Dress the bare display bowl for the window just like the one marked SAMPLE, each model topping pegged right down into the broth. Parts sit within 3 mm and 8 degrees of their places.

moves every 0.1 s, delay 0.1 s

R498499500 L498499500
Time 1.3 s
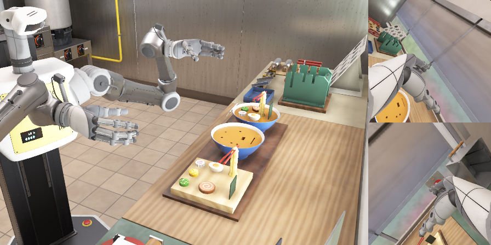C528 R465602447594514533533500406104t509490633i525612635m507613635r489613631e366616385 L522590554563510423422503437104t509510633i525388635m506387635r489387631e479661619

B500503501
B498509504
B496518508
B495528512
B494537516
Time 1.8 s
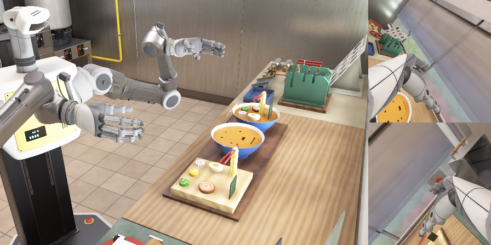C528 R469602453593513534535500406104t509490633i525612635m507613635r489613631e370616388 L524590561564510424423503436104t509510633i525388635m506387635r489387631e480661624

B492545519
B490551522
B489557524
B488561526
B488565528
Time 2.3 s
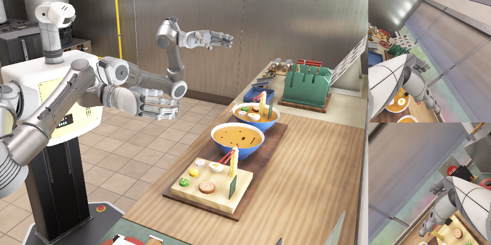C528 R490602485590514542542500409104t509490633i525612635m507613635r489613631e395616411 L536590598570510429429503430104t509510633i525388635m506387635r489387631e487661654

B487566529
B487567529
R498499500 B487566528
B488564527
B489560526
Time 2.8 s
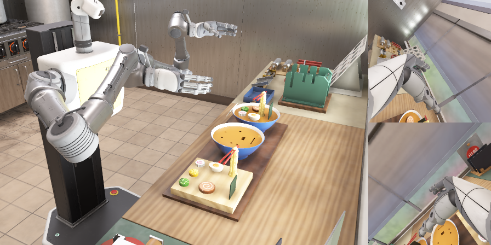C528 R514602531585514551552500414104t509490633i525612635m507613635r489613631e427616446 L548590648577510437437502423104t509510633i525388635m506387635r489387631e492661698

B490555524
B491549521
B492541518
B493534515
B495525511
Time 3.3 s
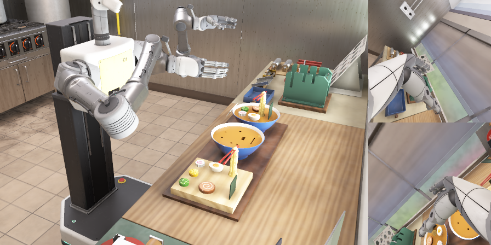C528 R529602567580514558558500419104t509490633i525612635m507613635r489613631e450616477 L553590686582510443443502418104t509510633i525388635m506387635r489387631e494660734

B497515507
B499506503
hold
hold
hold
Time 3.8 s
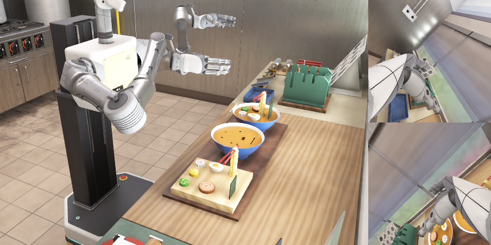C528 R531602574579514559560500420104t509490633i525612635m507613635r489613631e455616485 L553590693583510445444503417104t509510633i525388635m506387635r489387631e493660743

hold
hold
hold
hold
Rm500499500
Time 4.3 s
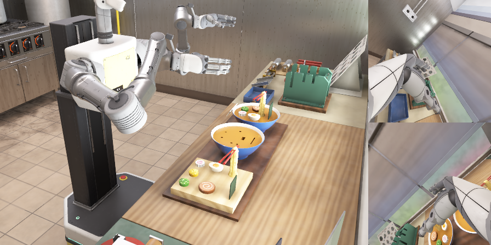C528 R531602574579514559560500420104t509490633i525612635m507613635r489613631e456616485 L554590693583510445444502417104t509510633i525388635m506387635r489387631e493661743

Ri497500500m499484499r500491501
Ri494500500m498457486r499460495
Ri493500499m500442461r500435467
Ri495500499m501456450r500446446
Rm502481463r502476453
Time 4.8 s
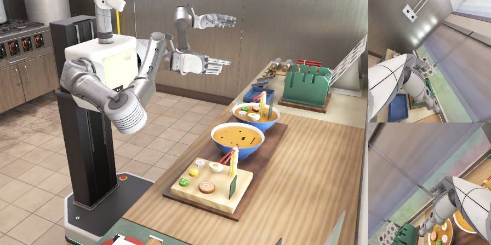C528 R531602574579514559560500420078t509490633i518612634m505556607r487554611e456616485 L554590693583510445444502417104t509510633i525388635m506387635r489387631e493661743

Rr501496477
Rm500500495r501500491
Rr500500495
hold
hold
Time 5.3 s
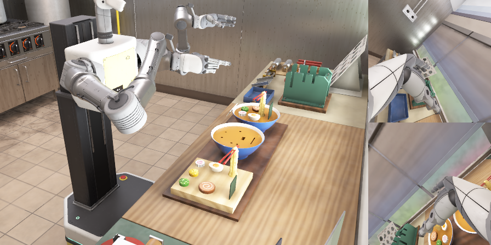C528 R531602574579514559560500420074t509490633i517612634m506547580r489543572e456616485 L554590693583510445444502417104t509510633i525388635m506387635r489387631e493661743

R498500499t500502501i499498501
R496505492t501506501i500491502
R493512484t502509501i500487502
R488520474501503502500t502510500i500487500
R485525467501507506500i500490498
R486524469501511509500i500491494
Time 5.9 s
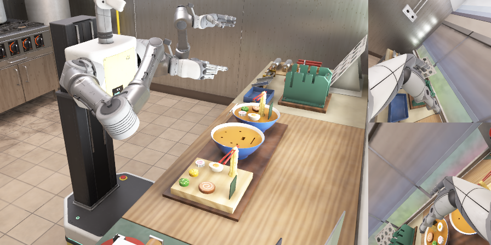C528 R529608568580515558558501419058t510499635i516599636m506548580r489543571e449620480 L554590693583510445444502417104t509510633i525388635m506387635r489387631e493661743

R488520474502514510500t501502499i500491492
R490519477502515512500t501506499i500491490
R490518478502516512500t502509496i500496495
R490517479502516512500t502510493i500496497e508483505
R491517480502515512500t502509490i500496499e506471503
